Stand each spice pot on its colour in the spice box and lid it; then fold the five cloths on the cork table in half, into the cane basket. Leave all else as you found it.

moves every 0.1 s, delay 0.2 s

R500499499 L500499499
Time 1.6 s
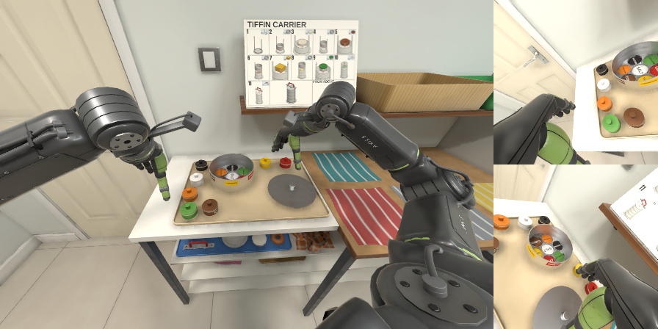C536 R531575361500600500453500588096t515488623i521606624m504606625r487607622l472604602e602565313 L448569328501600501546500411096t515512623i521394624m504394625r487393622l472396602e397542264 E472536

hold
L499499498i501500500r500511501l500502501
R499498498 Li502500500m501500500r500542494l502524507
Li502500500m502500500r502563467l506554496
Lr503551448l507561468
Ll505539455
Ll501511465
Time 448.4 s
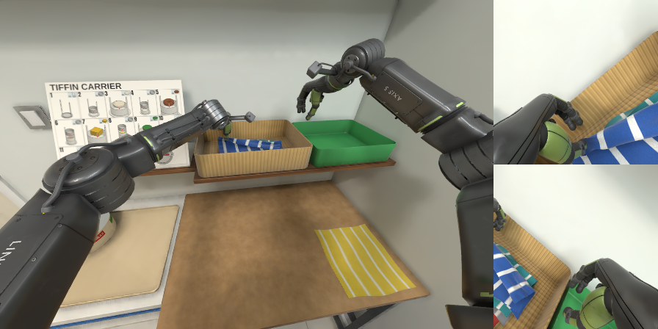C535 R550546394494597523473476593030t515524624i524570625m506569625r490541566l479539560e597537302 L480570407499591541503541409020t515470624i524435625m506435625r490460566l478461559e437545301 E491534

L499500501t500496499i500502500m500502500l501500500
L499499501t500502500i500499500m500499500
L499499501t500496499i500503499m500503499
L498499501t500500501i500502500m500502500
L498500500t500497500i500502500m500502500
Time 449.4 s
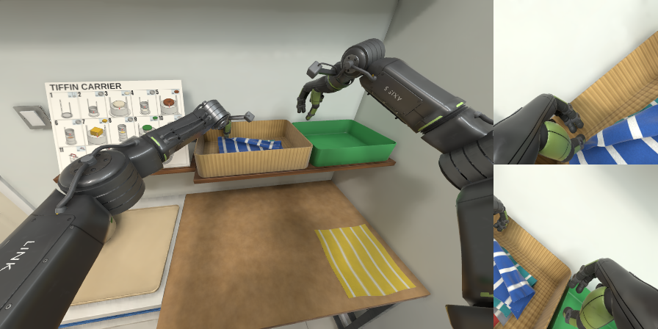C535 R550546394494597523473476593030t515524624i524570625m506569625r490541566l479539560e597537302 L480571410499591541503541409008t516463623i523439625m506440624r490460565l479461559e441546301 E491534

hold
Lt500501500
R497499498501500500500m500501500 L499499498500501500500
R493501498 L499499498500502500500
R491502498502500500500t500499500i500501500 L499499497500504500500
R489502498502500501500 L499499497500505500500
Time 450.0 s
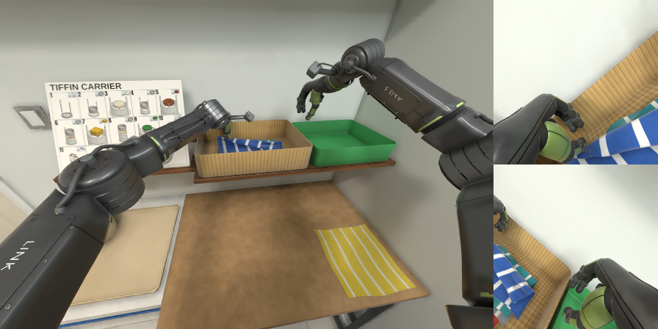C535 R549546394493597524473475593031t515524624i524570625m506570625r490541566l479539560e597538302 L480571410499591541502541409014t515468624i524439625m506438625r490460566l478461559e440546301 E491534

R489502498502500501500m500501500 L499499497500505500500
R489502498502500500500 L498499498501505500500
R489502498502500500500t500499500i500501500m500501500 L499499498501506500500
R488502498503499501500m500501500 L499499498500507499500
R487502498503499501500t500498500i500502500m500501500 L499499498500507499500
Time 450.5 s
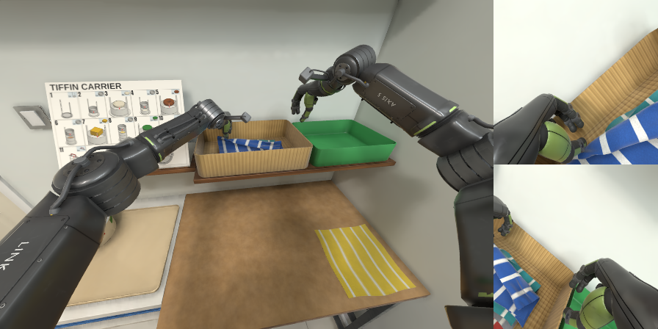C535 R544548394493596527474472592032t515523624i524571625m506571625r490541566l479539560e597539303 L480571410503591542494542409015t515468624i524439625m506438625r490460566l478461559e437547301 E491534

R488502498502500501500m500501500 L499499497500506500500e500501501
R487503498503500501500t500498500m500502500e497499502 L499499497500505500500
R486503498503500501500 L499498498500505500500
R486503498503500500500t500498500i500501500 L499499497500505500500
R486504498503500500500m500501500 L500499497500505500500
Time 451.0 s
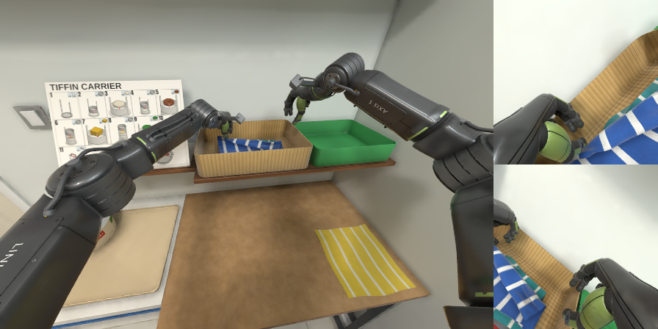C535 R537550394491594532474467591037t515521624i524573625m506573625r490541566l479539560e597539303 L480571409508591541483541410015t515468624i524439625m506438625r490460566l478461559e435548301 E491534

R486505498502500501500i500502500 L499499498500503500500
R486505498502500501500 L500499498
R486507498
R487508497
R488508498
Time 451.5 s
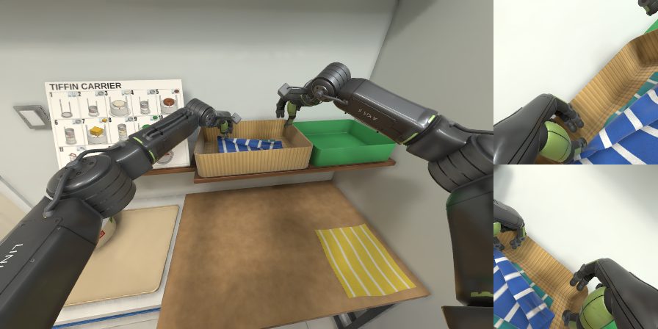C535 R529554394489593536474463589040t515520624i524575625m506574625r490541566l479539560e595541305 L480570410510591540478541412015t515468624i524439625m506438625r490460566l478461559e435548301 E491534

R488508498
R488508498
R489509497
R491509498
R493509498
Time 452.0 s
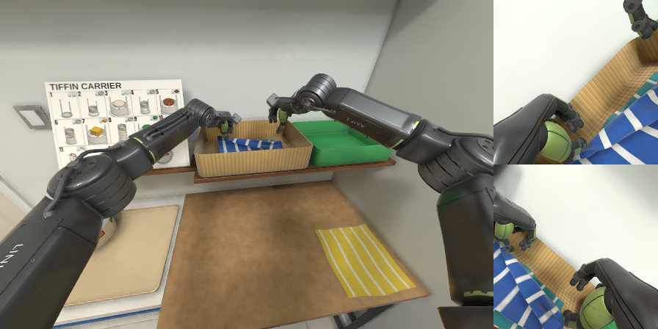C535 R524558393489593536474463589040t515520624i524575625m506574625r490541566l479539560e593542306 L480570410510591540478541412015t515468624i524439625m506438625r490460566l478461559e435548301 E491534

R494509498
R496510498
R497510498
R499509499
R499508499
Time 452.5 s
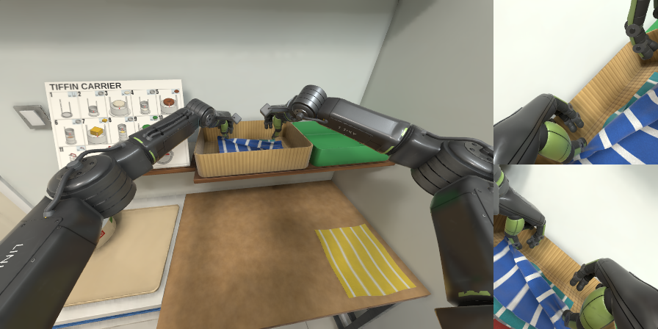C535 R521564393489593536474463589040t515520624i524575625m506574625r490541566l479539560e593545307 L480570410510591540478541412015t515468624i524439625m506438625r490460566l478461559e436548301 E491534

R498509498
R498509498
R499508499
R499506499
hold
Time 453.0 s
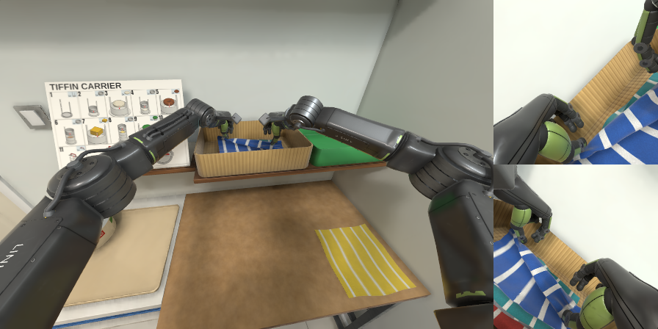C535 R521570393489593536474462589040t515520624i524575625m506574625r490541566l479539560e593547307 L481570410510591540478541412015t515468624i524439625m506438625r490460566l478461559e436548301 E491534

hold
R500498498
hold
hold
hold
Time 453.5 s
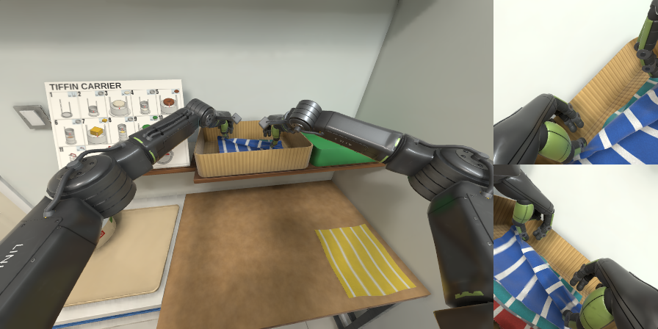C535 R521571393489593536474463589040t515520624i524575625m506574625r490541566l479539560e593548307 L481570410510591540478541412015t515468624i524439625m506438625r490460566l478461559e436548301 E491534

L499499497
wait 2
R497499499 L499499497
R496500500
R496501501
R496501501
R496501500
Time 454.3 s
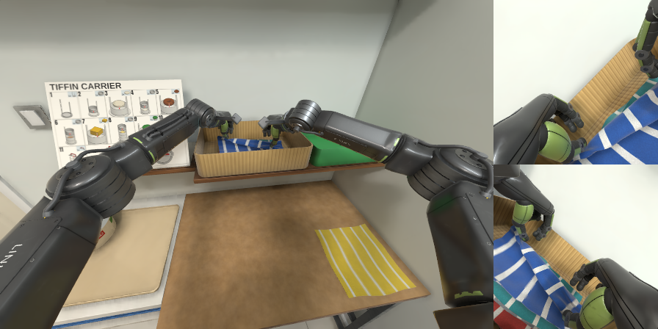C535 R520572394489593536474463589040t515520624i524575625m506574625r490541566l479539560e592548308 L481571409510591540478541412015t515468624i524439625m506438625r490460566l478461559e435548301 E491534

R496501500
R496501500
R496501500
R497501500
R498502500
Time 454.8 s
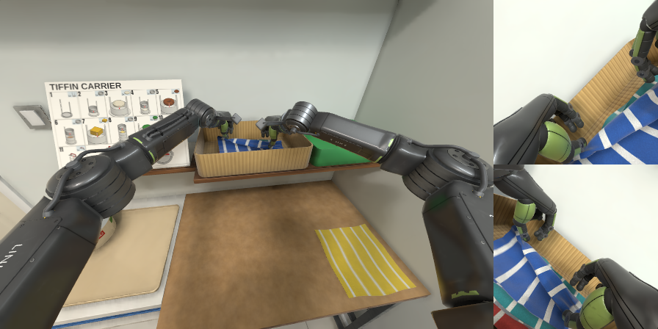C535 R519573395489593536474463589040t515520624i524575625m506574625r490541566l479539560e591548309 L481571409510591540478541412015t515468624i524439625m506438625r490460566l478461559e435548301 E491534

R499503499
R499504499
R499505499
R499505499
R499504498
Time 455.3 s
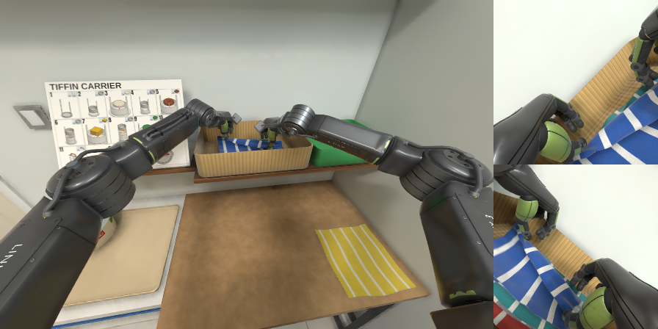C535 R518576395489593536474463589040t515520624i524575625m506574625r490541566l479539560e591549309 L481571409510591540478541412015t515468624i524439625m506438625r490460566l478461559e435548301 E491534

R499504499
R499502501
R499500502
R498499503
R498499504
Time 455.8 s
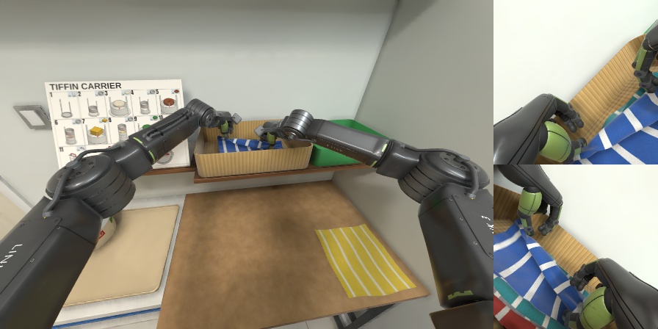C535 R518578396489593536474463589040t515520624i524575625m506574625r490541566l479539560e590550309 L481571409510591540478541412015t515468624i524439625m506438625r490460566l478461559e435548301 E491534

R498499504
R498499504
R498498504
R499498504
R498497503
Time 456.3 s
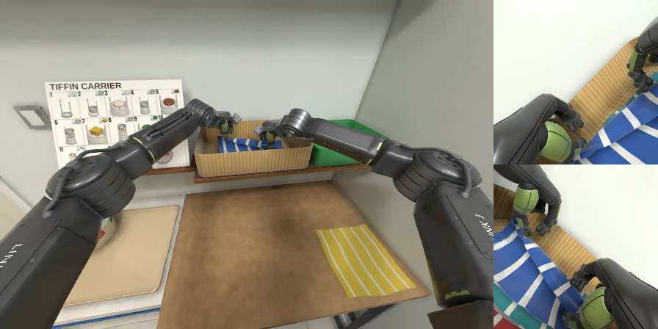C535 R518578399489593536474463589040t515520624i524575625m506574625r490541566l479539560e588551310 L481571409510591540478541412015t515468624i524439625m506438625r490460566l478461559e435548301 E491534

R498496503
R498494502
R499494500
R500494500
R499494500
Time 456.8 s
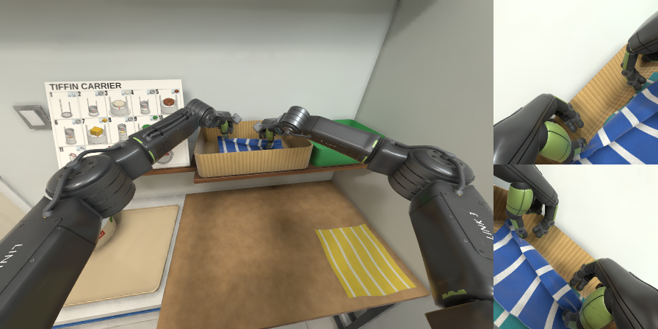C535 R517577401489593536474463589040t515520624i524575625m506574625r490541566l479539560e586550311 L481571409510591540478541412015t515468624i524439625m506438625r490460566l478461559e435548301 E491534

R499495500
R499495500
R498495500
R498495500
R499495500
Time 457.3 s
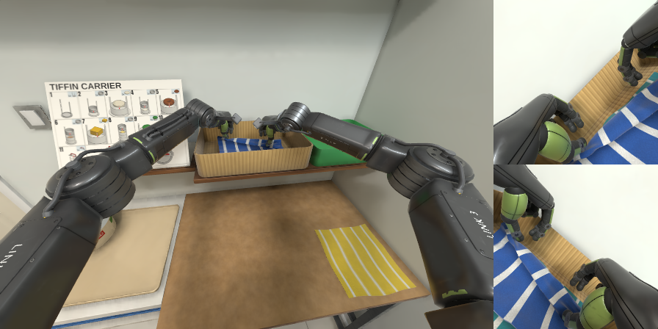C535 R517574402489593536474463589040t515520624i524575625m506574625r490541566l479539560e586549311 L481571409510591540478541412015t515468624i524439625m506438625r490460566l478461559e435548301 E491534

R499495500
hold
hold
hold
R497499496 L499499497500502500500
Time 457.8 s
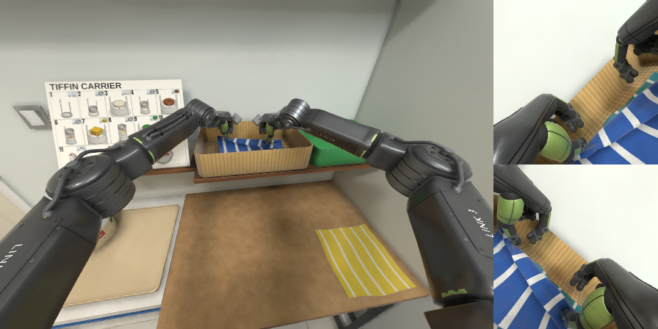C535 R517573403489593536474463589040t515520624i524575625m506574625r490541566l479539560e585548312 L481571409510591540478541412015t515468624i524439625m506438625r490460566l478461559e435548301 E491534

R495498494500499499500 L499499497500504500500
R493498493500498499500 L499499497500504499500
R492497493500498500500 L499499497500505499500
R492497493500498500500 L499499497500505500500
R492497492500497500500 L499499497501505500500
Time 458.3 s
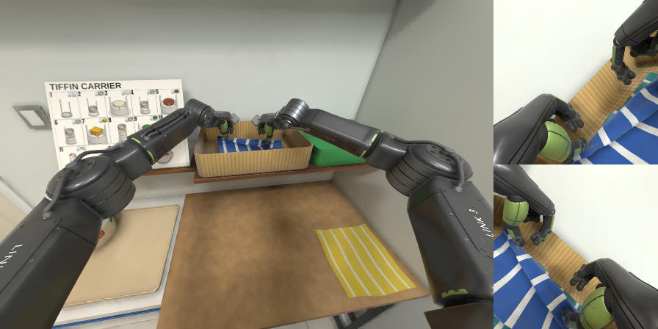C535 R515573401489593536472463589040t515520624i524575625m506574625r490541566l479539560e585548312 L481571409512591539474541413015t515468624i524439625m506438625r490460566l478461559e435549301 E491534

R491498492500497500500 L500499497501506500500
R491498492500498500500 L499499498500506500500
R491500493 L500499497500507500500
R493502494 L500499497500507500500
R494504495 L499499497500506500500
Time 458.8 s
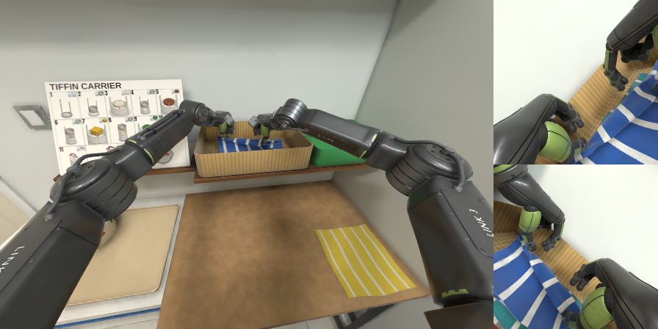C535 R511572398488593535468463587040t515520624i524575625m506574625r490541566l479539560e585548312 L481571409516591538464541416015t515468624i524439625m506438625r490460566l478461559e436551301 E491534

R495503496 L499499497500505500500
R496503497 L499499497500505500500
R498503498 L499498496500505500500
R499503499 L499498496500504500500
R499502499 L500498496500503500500
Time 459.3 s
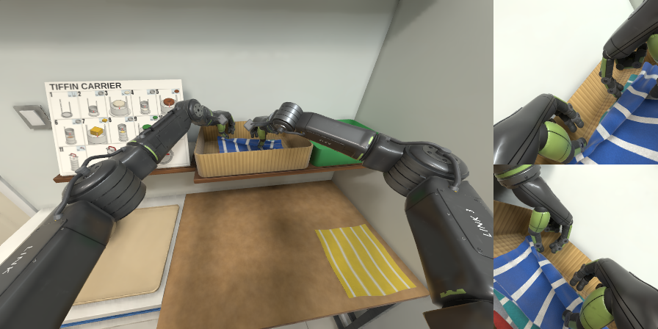C535 R509575396488593535468463587040t515520624i524575625m506574625r490541566l479539560e584549312 L481571409520591536455541421015t515468624i524439625m506438625r490460566l478461559e440551302 E491534

R499502499 L499499496500502499500
R499503498
R499503498 L499499496
R499503499
R499502500
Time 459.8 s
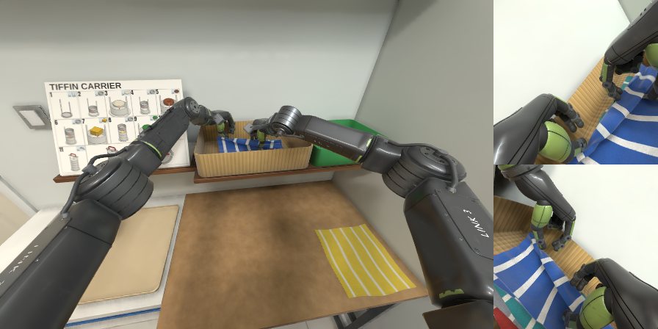C535 R508577396488593535468463587040t515520624i524575625m506574625r490541566l479539560e584550312 L481571409522591535452541423015t515468624i524439625m506438625r490460566l478461559e443550302 E491534

R499501501
R498499502
R498499503
R498498504
R498498504
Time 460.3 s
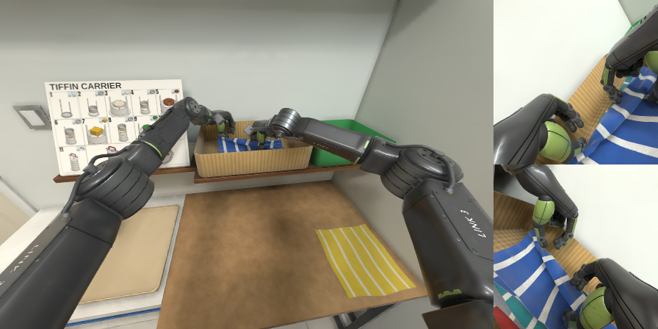C535 R508578398488593535468463587040t515520624i524575625m506574625r490541566l479539560e583550313 L482570409522591535452541423015t515468624i524439625m506438625r490460566l478461559e443550302 E491534

R499498504
R499498504
R499498504
R499498504
R499498504
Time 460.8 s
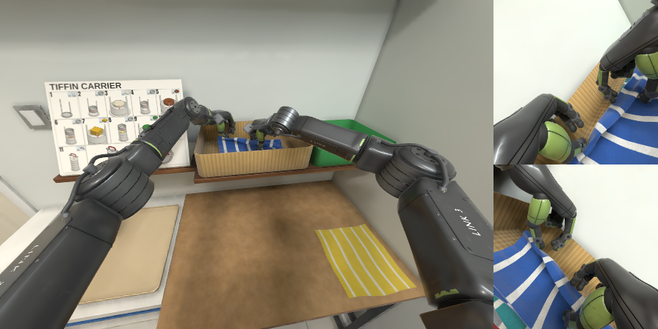C535 R508578401488593535469463587040t515520624i524575625m506574625r490541566l479539560e581550313 L482570409522591535452541423015t515468624i524439625m506438625r490460566l478461559e443550302 E491534

R499498504
R499498503
R499498503
R499497502
R500495501
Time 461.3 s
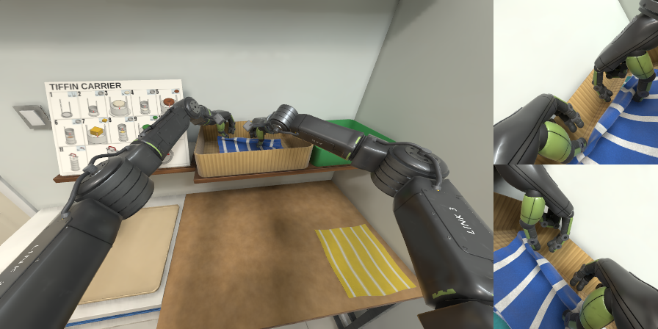C535 R508577404487593535468463587040t515520624i524575625m506574625r490541566l479539560e579550314 L482570409522591535452541423015t515468624i524439625m506438625r490460566l478461559e443550301 E491534

R500494500
R501495500
R501495500
R501495500
R500495500
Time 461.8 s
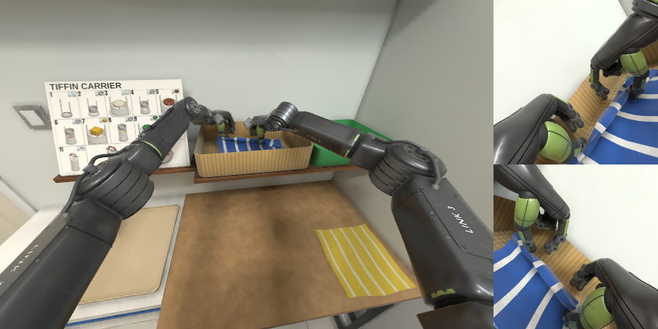C535 R508576405487593535468463587040t515520624i524575625m506574625r490541566l479539560e578549314 L482570409522591535452541423015t515468624i524439625m506438625r490460566l478461559e443550302 E491534

R500495500
R500495500
R500496500
R500497499
hold
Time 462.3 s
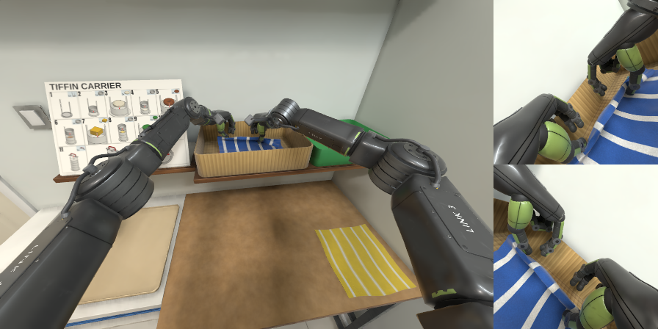C535 R509574406487593535468463587040t515520624i524575625m506574625r490541566l479539560e577548314 L481570409522591535452541423015t515468624i524439625m506438625r490460566l478461559e443550301 E491534

hold
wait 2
R501498499501500500500t500501500i500499500m500499500
R502498499
R502498499t501505500i499497500m500497500r500500499l500500499
R502497500501501500500t501500500i500499500m500499500r500500501l501500500
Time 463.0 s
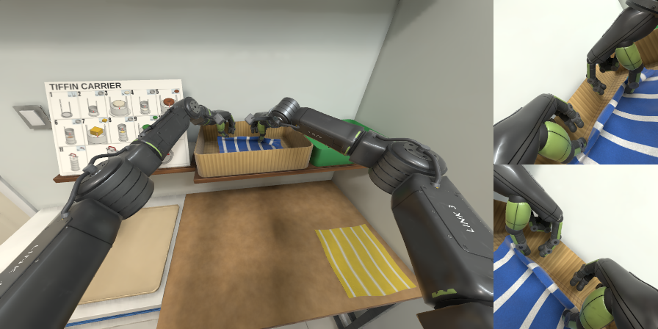C535 R510573407488593536469462587039t515520624i524574625m506574625r490541566l479539560e578548314 L482570409522591535452541423015t515468624i524439625m506438625r490460566l478461559e443550301 E491534

R503496500t500504500i500497500m500498500r500500499l500500499
R502497499501501501500t500499500i500499500r500500501l500500501
R502497499501501501500m500501500
R503497500501501500500t500499500m500501500
R503496500501501500500m500501500
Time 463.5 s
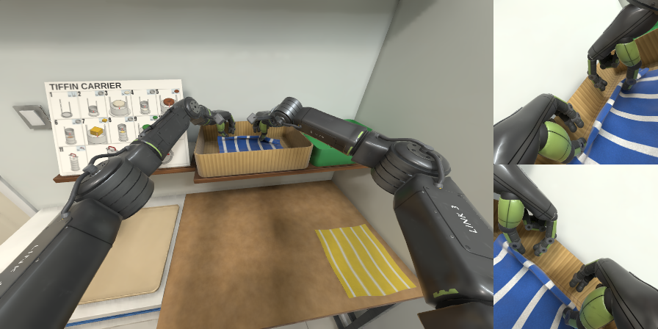C535 R511572407487592537470461587034t515523624i524571625m506571625r490541565l479539559e579548314 L482570409522591535452541423015t515468624i524439625m506438625r490460566l478461559e443550302 E491534

R503497500501501500500
R504497500t500504500i500497500m500497500r500500499l500500499
R504497500t500502500i500498500r500499500
R505498500t500504499i500497499
R505498501t500499500i500499500m499500500
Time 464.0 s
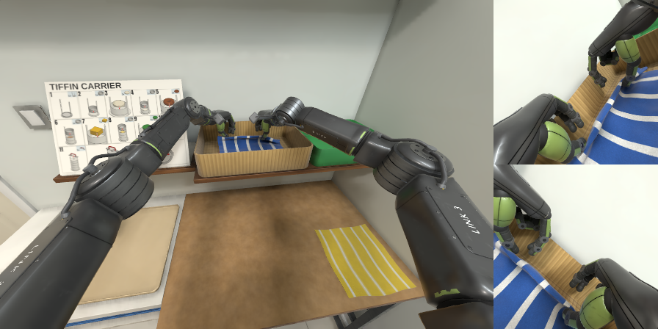C535 R514571409488592538471460587032t515524624i524570625m506571625r490541566l478539560e580548313 L482570409522591535452541423015t515468624i524439625m506438625r490460566l478461559e443550302 E491534

R504498501t500503500i500498500m500498500r500500499
R504498500t500500501i500500501r500501500
R504499500t500504500i500499500m500497500r500501500
R504499501t500499500m500499500
R504499501t499500500
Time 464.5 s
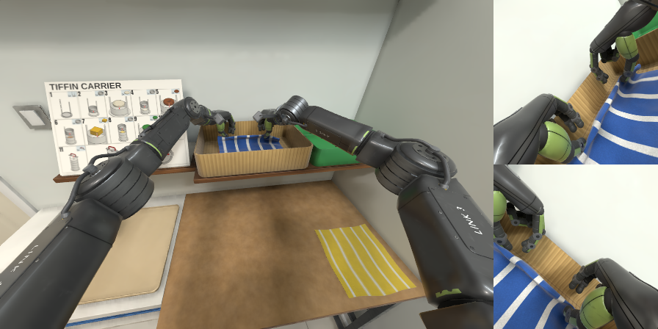C535 R517571410488592538472460587027t515526624i524568626m506568625r490540566l478539559e581548313 L482570409522591535452541423015t515468624i524439625m506438625r490460566l478461559e443550301 E491534

R504498501t500499500
R503498501t500505499i500498499m500498499r500500499
R502499502t500503500i500497500m500498500r499500500
R501499502t500504500i500498500m500498500
R501499502t500501501i500498501m500498501r500500501
